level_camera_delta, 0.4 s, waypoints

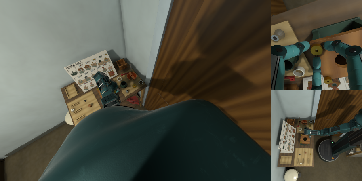R -207 791 389, -2 100 3, -98 -2 20, 34, tips 0 -26 152, 22 13 152, -22 13 152. Base. Camera 1702, 0 89 45, 100 0 0

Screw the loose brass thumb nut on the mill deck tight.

R501500499502395497499t500500500i499500500m501500500 B500500500
